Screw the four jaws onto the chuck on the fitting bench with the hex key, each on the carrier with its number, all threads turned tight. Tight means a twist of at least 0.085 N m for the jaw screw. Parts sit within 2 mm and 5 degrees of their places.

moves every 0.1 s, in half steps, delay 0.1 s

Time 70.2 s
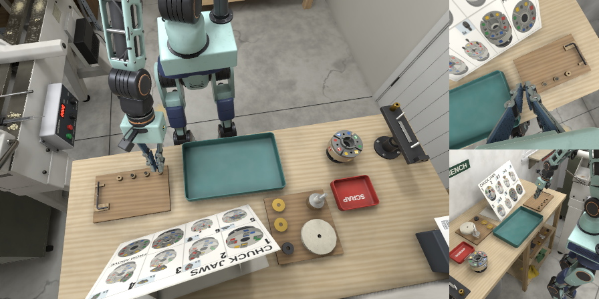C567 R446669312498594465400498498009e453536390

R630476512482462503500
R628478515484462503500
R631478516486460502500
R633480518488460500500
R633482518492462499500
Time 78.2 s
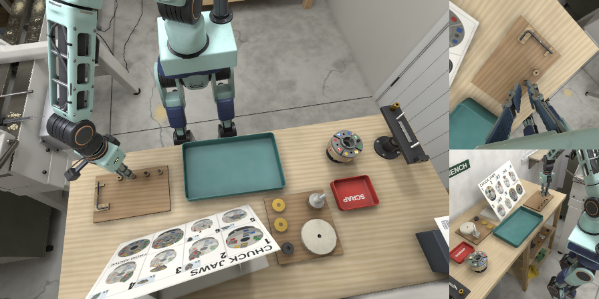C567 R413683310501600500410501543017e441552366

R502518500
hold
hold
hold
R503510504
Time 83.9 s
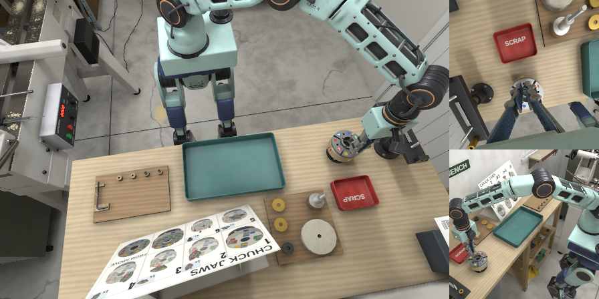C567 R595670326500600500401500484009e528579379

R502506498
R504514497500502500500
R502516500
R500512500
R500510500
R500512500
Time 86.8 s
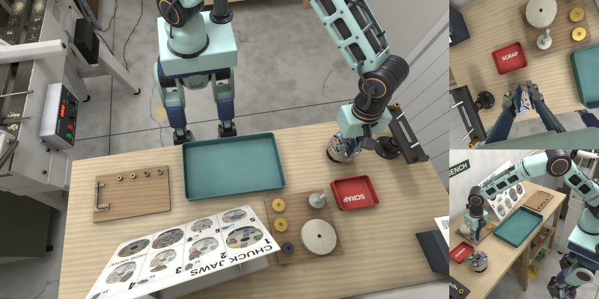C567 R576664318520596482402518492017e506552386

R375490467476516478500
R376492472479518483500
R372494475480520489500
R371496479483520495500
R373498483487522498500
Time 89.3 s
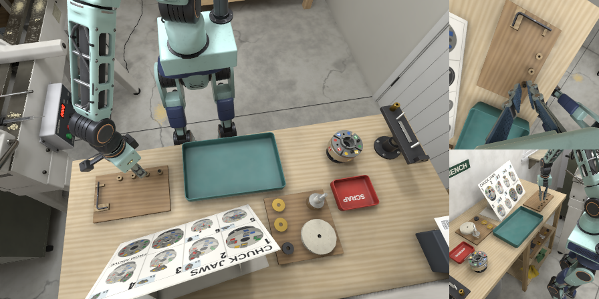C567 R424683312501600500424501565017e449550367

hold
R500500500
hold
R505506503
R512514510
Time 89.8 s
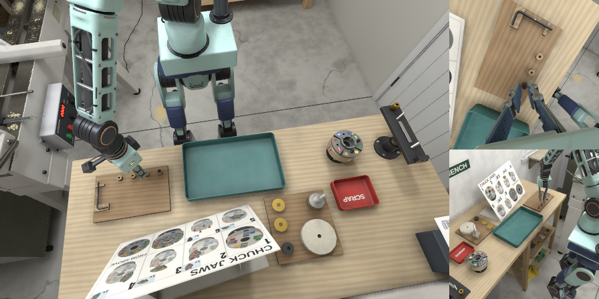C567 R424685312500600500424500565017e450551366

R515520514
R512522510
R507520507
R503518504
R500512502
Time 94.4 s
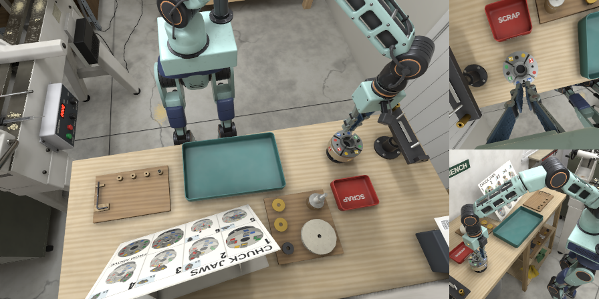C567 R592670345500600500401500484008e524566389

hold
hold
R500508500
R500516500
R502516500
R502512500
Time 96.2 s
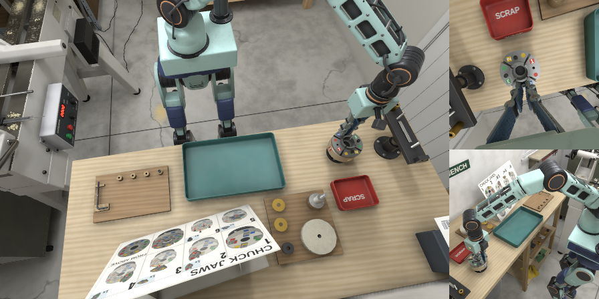C567 R592676345500600500401500484008e526568388

hold
hold
hold
R500488500
R500468500
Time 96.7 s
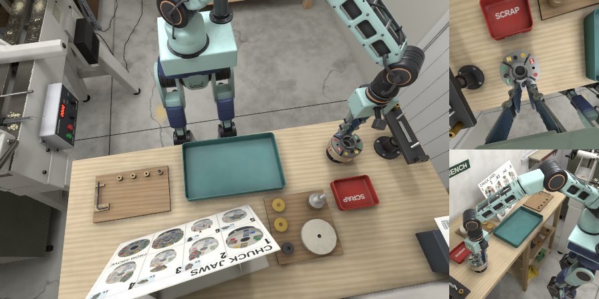C567 R592675345500600500401500484017e525568388

R489452494495500493500
R462452480489498486500
R433458467484498478500
R411466456479498471500
R395472455475498470500
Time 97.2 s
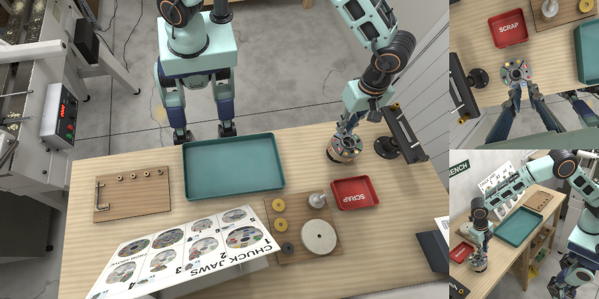C567 R584665341510599492402509483017e514555391

R387476454473498472500
R383480457474500478500
R381484459475504486500
R378488462476506492500
R379490466479506497500
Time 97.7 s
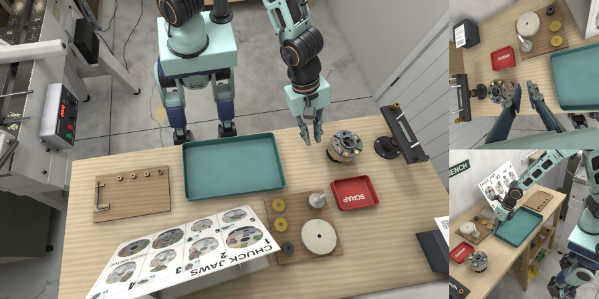C567 R550659328533588466406527478017e483536399

R377494468484506503500
R373498471487508506500
R372504473491510510500
R374508473496510513500
R372516473501510516500
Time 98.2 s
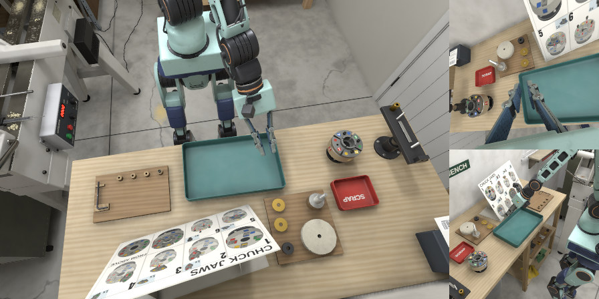C567 R516658320527584452404520482017e469533403

R370520477507510519500
R369524480513510518500
R369528482517508517500
R370532486521506517500
R372532489525506516500
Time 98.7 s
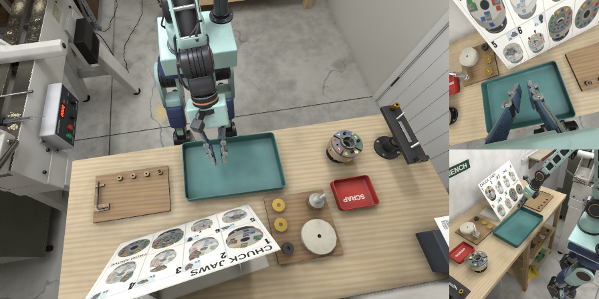C567 R485663315512590458401508490017e464533399

R373532491529504513500
R373536495532502511500
R382538500534500508500
R395540502532500507500e474538429
R415542502527500504500e479540435
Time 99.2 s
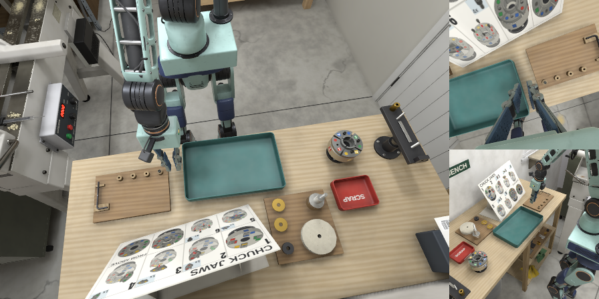C567 R451673313502599485400500492017e455539383

R443542502519498503500e483536446
R470540501509500503500
R488536500502500502500
R498524500
R502510500
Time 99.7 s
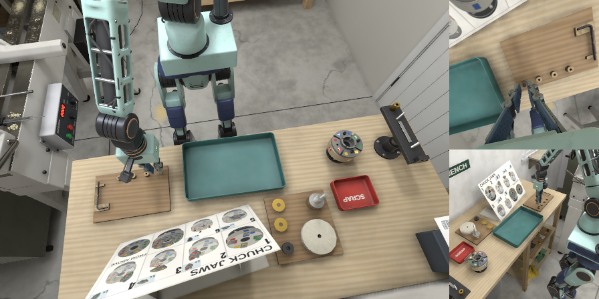C567 R437684314500600500400500491017e450549369

hold
hold
hold
R499510508
R501520516
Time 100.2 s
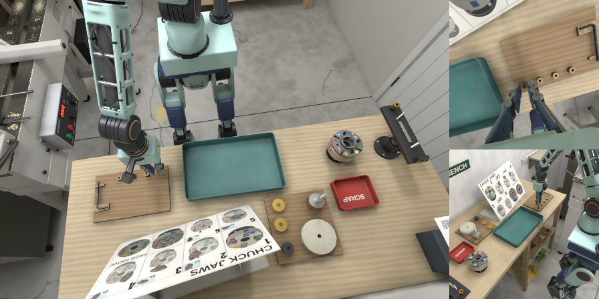C567 R437685314500600500400500491017e450549369

R501522516
R502518510
R501518506
R500516502
hold
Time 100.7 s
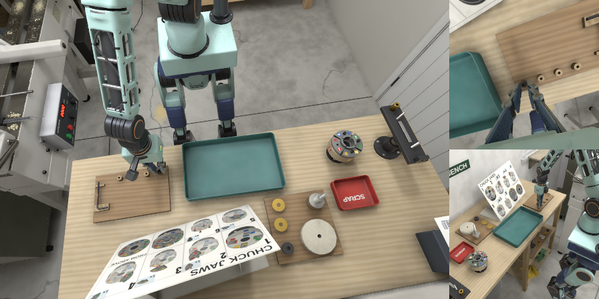C567 R437690317500600500400500491017e450550367

R500502500
R500502500500500500491
R500502500500500500491
R500502500500500500491
R500504500500500500490
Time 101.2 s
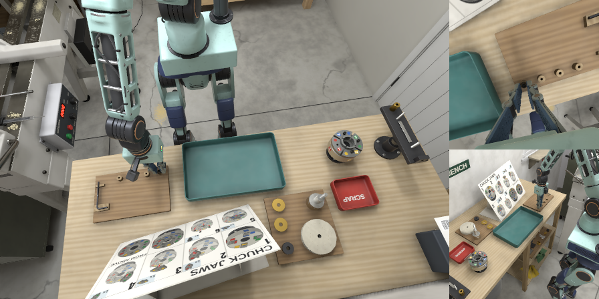C567 R437691317500600499400500491010e450550367

hold
hold
hold
hold
R500482500
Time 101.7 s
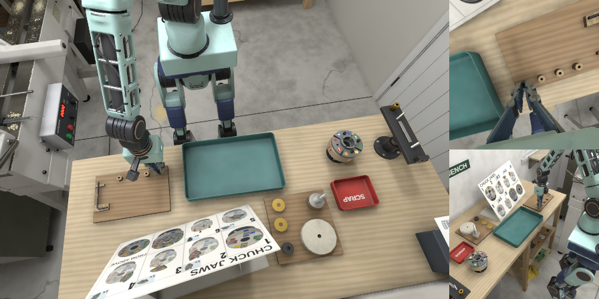C567 R437691317500600499400500491008e450550367

R506460499500498500500
R534448496488492500500
R568450493476482500500
R598456491467474499500
R618462492462468500500
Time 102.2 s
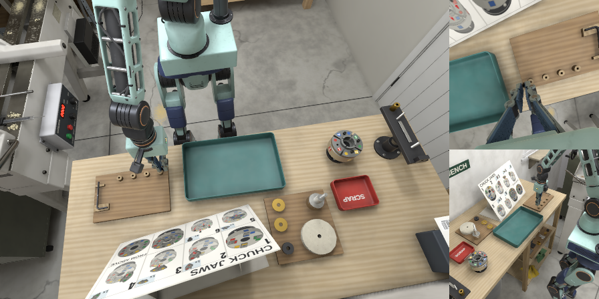C567 R445681316500599490401499485008e453543376

R625468493462464500500
R629470496463462498500
R630472498467462497500
R630472502471460497500
R631472506477458498500
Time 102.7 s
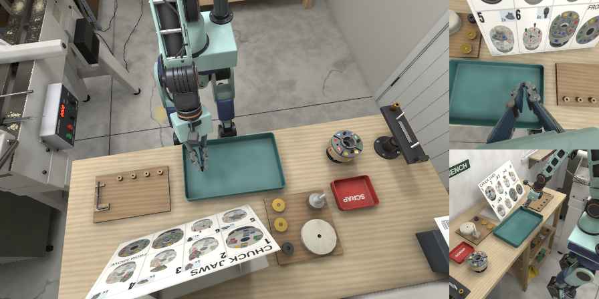C567 R478672315508590458411487456008e464536391

R630474510481458497500
R630478512486456498500
R630480512488456502500
R628484515495458505500
R629488517501460508500
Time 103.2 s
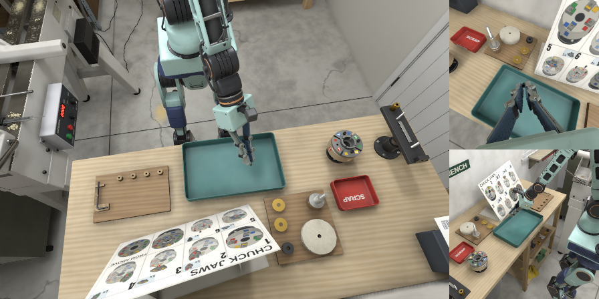C567 R513665317527582450435477427008e471535395

R629492517506460511500
R629494521509460517500
R626494525512460522500
R622496528517460526500
R619498532520462531500
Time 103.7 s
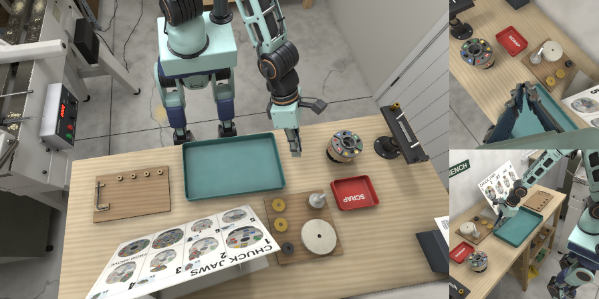C567 R552662323530591470475477406008e486541388

R618500535522462535500
R603504535520466535500
R582510531520472531500
R561518524516480524500
R543526517511486516500
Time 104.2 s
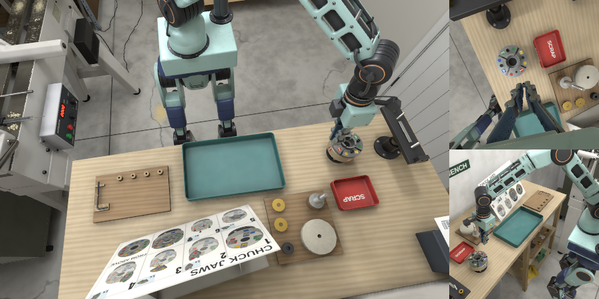C567 R578663332507600494509493401008e505556377

R522530510505492507500
R507528503
R498518498
hold
R500500500
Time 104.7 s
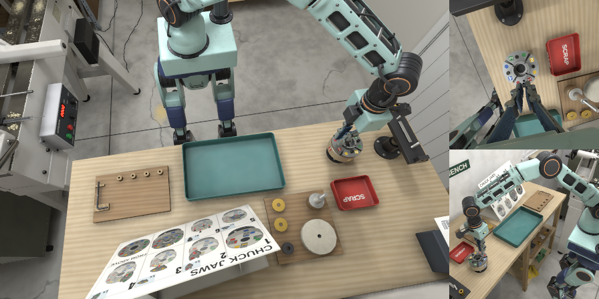C567 R583670334500600500516500401008e514566374

hold
R502500500
R502508500
R504514499
R502514500500500502500
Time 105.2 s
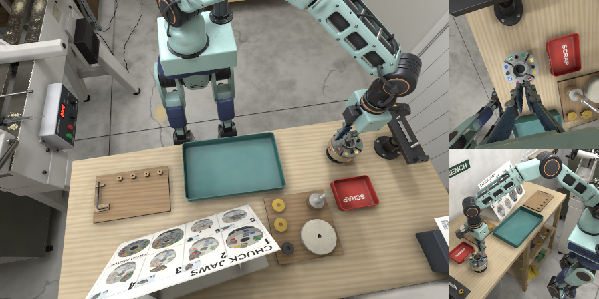C567 R584671334500600500516500401008e514566374

R500512500
R500510500
R500510500
R500510500
R500510500
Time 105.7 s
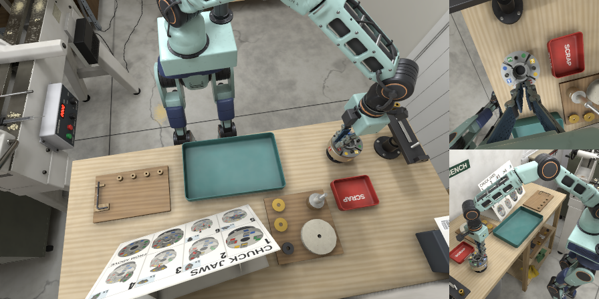C567 R584674334499600500516500401008e515568373

R500506500
hold
hold
R500500502502500500510
R500500502502500500509
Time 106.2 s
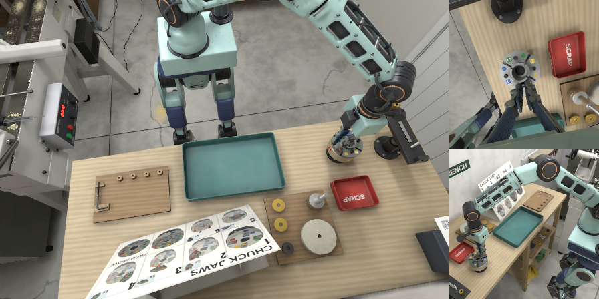C567 R584675334499600500516500401008e516569373

R500500502500500500500
hold
R500488498
R498468498
R485456492497504494500
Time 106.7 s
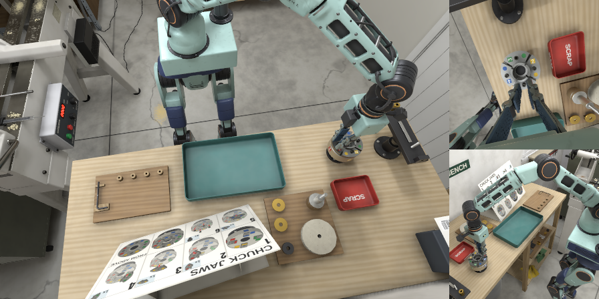C567 R584673334500600500516500401017e515568373

R458454481489508484500
R426460468483514474540
R400466460479518469540
R387476456478522467540
R381482457479522469540
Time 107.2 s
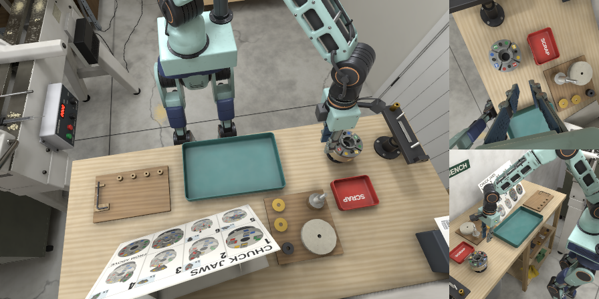C567 R566663326519597484502484401034e497550379

R377486458481524475529
R376486462484526480500
R377490466485526484500
R373492469486528488500
R372494473489530494500
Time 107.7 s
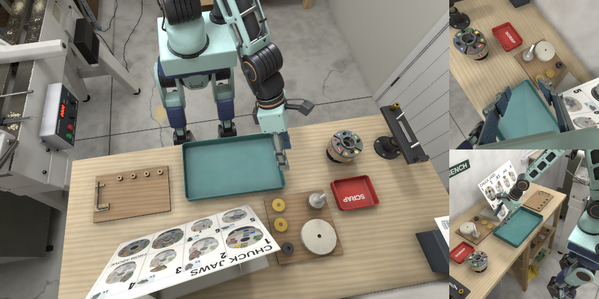C567 R529659315532586460471468410070e471536392

R370496475493532495500
R370500475495532497500
R368502476496532499500
R367504480498532500500
R367506482500532500500
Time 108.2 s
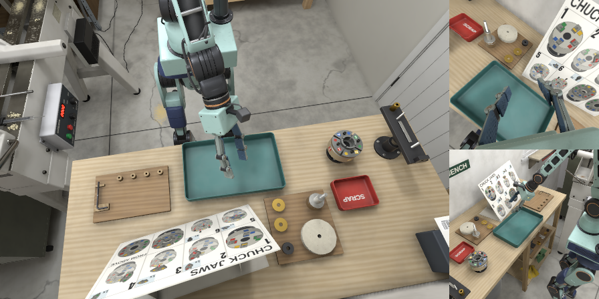C567 R493659309520582447445465424070e460534397

R367508484502532500500
R366512486504534499500
R368514488504534499500
R368516488504532497500
R366518490505532495500
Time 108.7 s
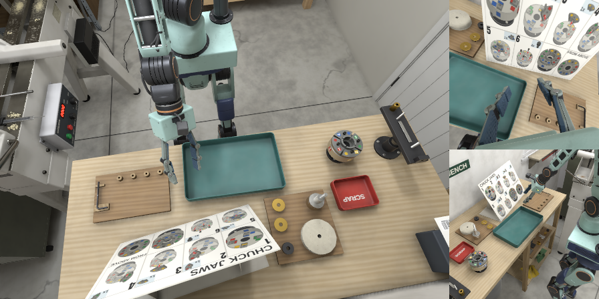C567 R458663305506584446424468443070e449535396

R365520493505532493500
R369522494505530493500
R369522496505528491500
R372524497504528487500
R370524500504530485500
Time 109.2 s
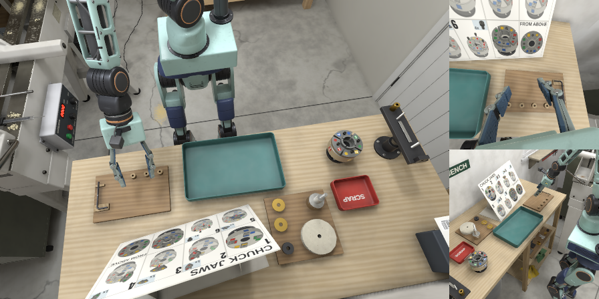C567 R425668304499586449410477463070e433539394

R379524502504526485500
R393522502502522487500e432534507
R413516503498518490500e447528509
R436512503498514490500e457524511
R460508503499510494500
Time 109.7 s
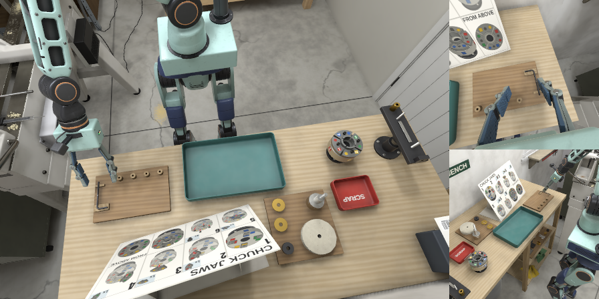C567 R395674304501587450402492484070e410550397

R484504501
hold
hold
hold
hold
B500497500
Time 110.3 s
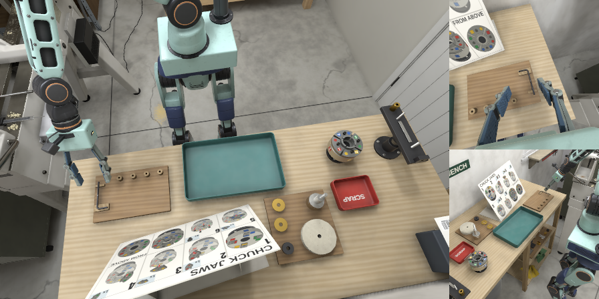C567 R393675304500587450401492486070e409551397

B500491500
R498500500 B501484500
B502481500
B502485500
B501493500
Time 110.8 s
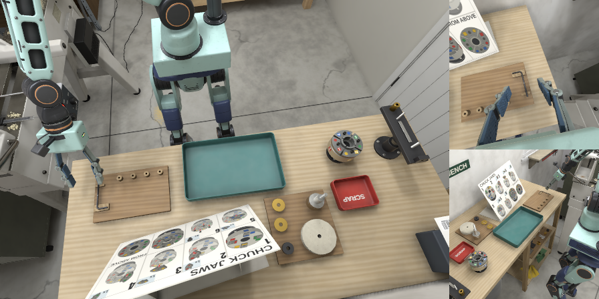C567 R386675303500587450401492486070e404551396

hold
hold
hold
hold
hold
R500500498508500499500
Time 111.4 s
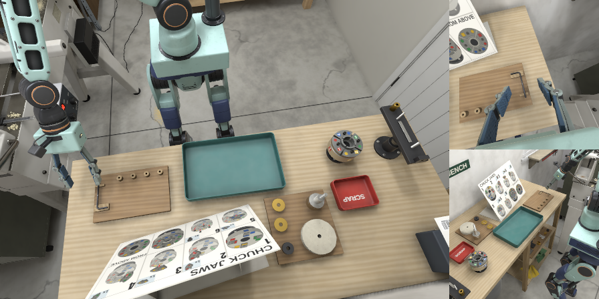C567 R386674302500587450401492486070e402551395

R499500496516500499500
R501498492526498500500
R500496488537498502500
R502496486549500504500
R501500484558502504500
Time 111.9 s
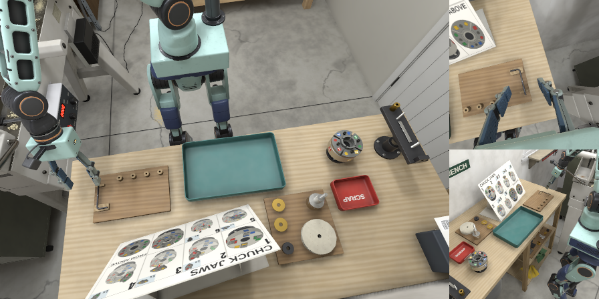C567 R386674300502596471402497483070e412552379

R501504484560502508500
R502510486561502510500
R504510485559500510500
R506510487554500509500
R507510491546502510500
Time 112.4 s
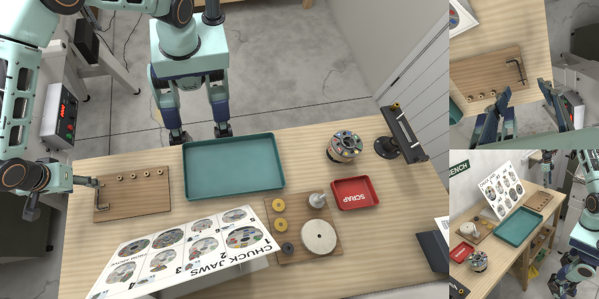C567 R386675296497598521401500483070e417569355

R505512493540502509500
R503520495530500507500
R504530497521500503500
R500534500511500502500
R500534500
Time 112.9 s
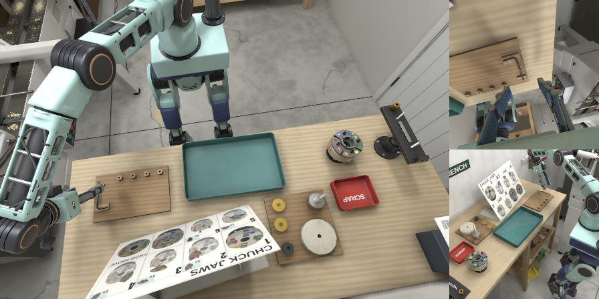C567 R388679294492586551401500484070e422599339

R500520500
hold
hold
hold
R502514502500502500460
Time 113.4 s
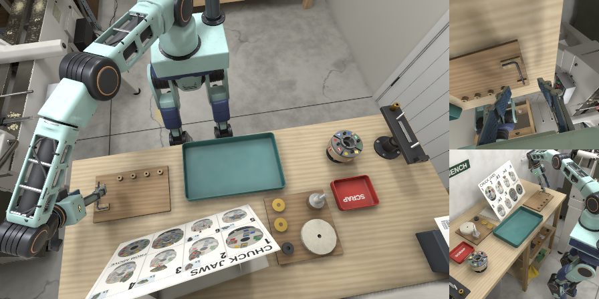C567 R388683294491585552401500483070e422603338

R503526504500502500460
R503528504500500500460
R502522502500500500460
R502520500
R500520500
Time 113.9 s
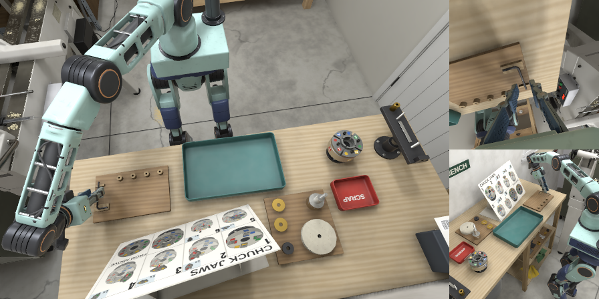C567 R388690295492585553401500484017e422606337

R500518500
R500514500
R500510500
R500504500
hold
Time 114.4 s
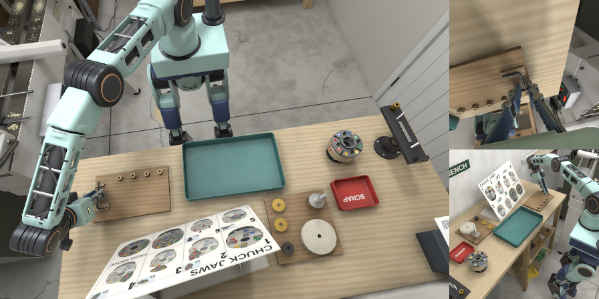C567 R388693295492585553401500484017e422608337

R500500500500500500482
R500500500
hold
hold
hold
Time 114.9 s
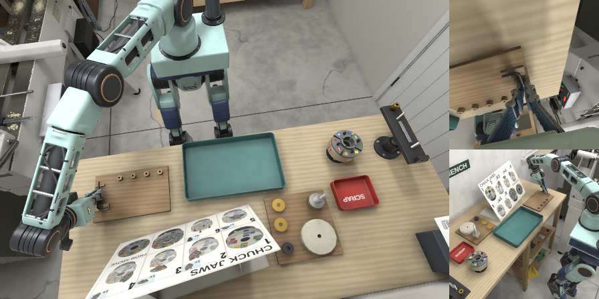C567 R388693295492585552401500484005e422608337

hold
hold
hold
R500480500
R498460500498500500500
R498450500493498507500
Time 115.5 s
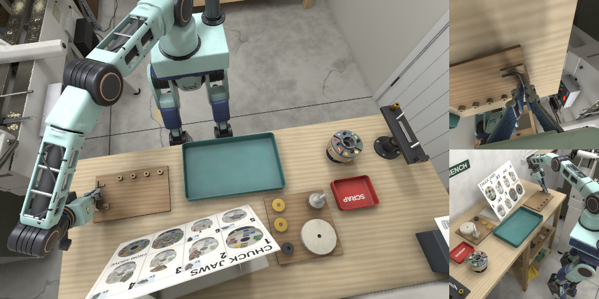C567 R388689295491585552401500484004e422604338

R496456501486498515500
R496468503477496520500
R493480505470492525500
R493482509464490528500e535378553
R496482511458490527500
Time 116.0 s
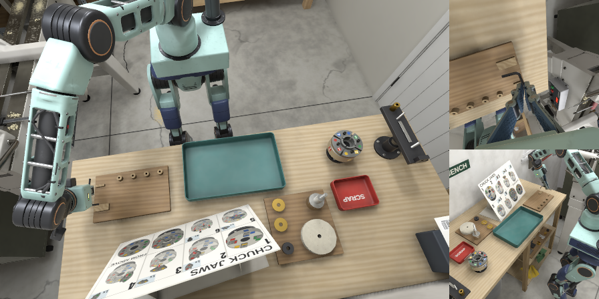C567 R387681296471591531405475482004e429574347

R496482515451488523500
R499480516448488519500
R499480518451488510500
R501482520456486503500
R501486516465488498500
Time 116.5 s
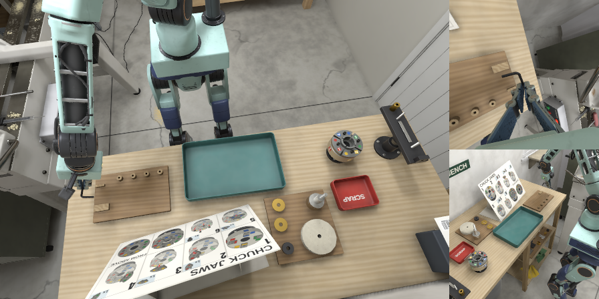C567 R386676301456588484412454489004e441550365

R504488511475492496500
R503494506487496496500
hold
hold
hold
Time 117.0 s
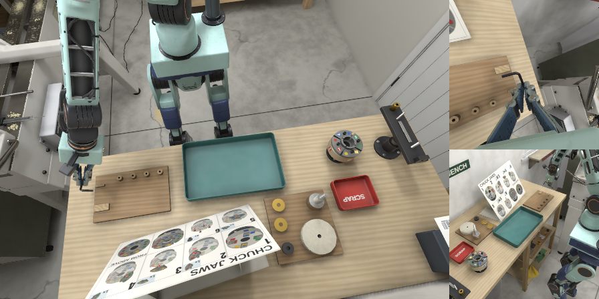C567 R386674303459587472411455492004e444546370

hold
hold
hold
R500502500
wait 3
B500502500
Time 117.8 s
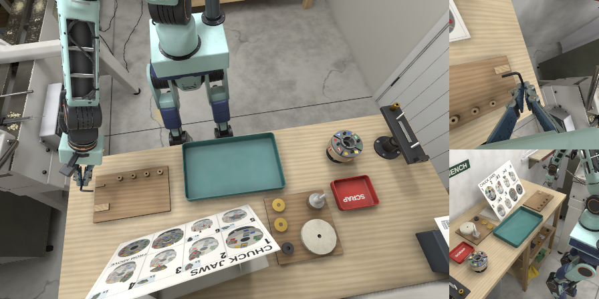C567 R386675302459587472411455492004e444547369

B500509500
B500518500
B500524500
B500524500
B500520500
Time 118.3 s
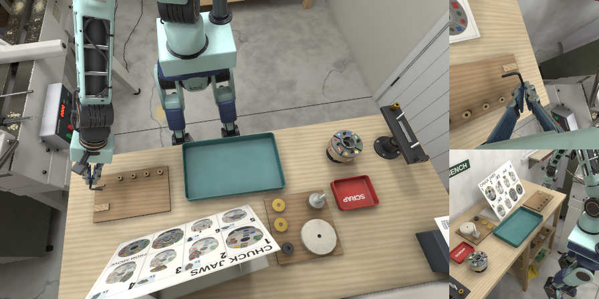C567 R395675304459587472411455492004e453547371

B500513500
hold
hold
hold
hold
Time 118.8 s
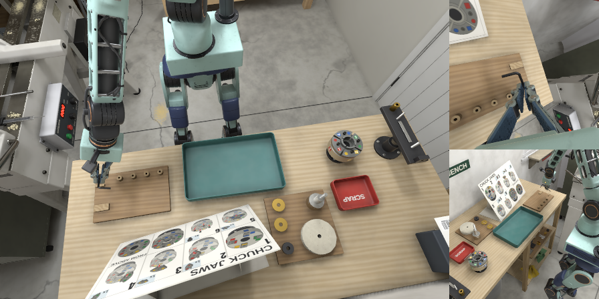C567 R398675305459587472411455492004e456547371

hold
hold
R518494501500494498500
R539486502499486496500
R561478502499480496500
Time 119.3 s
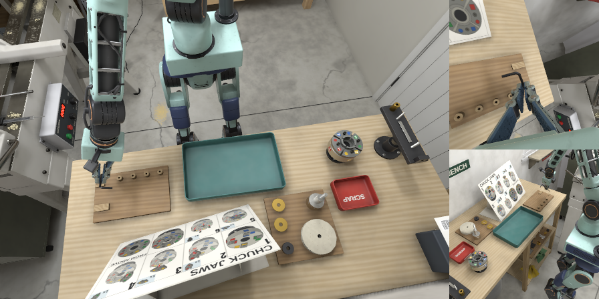C567 R402673305461587470411456487004e456545374

R579474501499474494500
R600466501497466494500
R614460505495460495500
R625460505495456495500
R629462504495456497500
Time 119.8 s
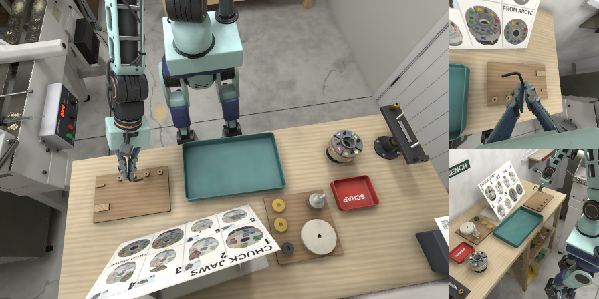C567 R430663305477587456418458460004e460536391

R629464504496456499500
R629468506494456499500
R629470508494456501500
R633474508496454503500
R633478508496454503500
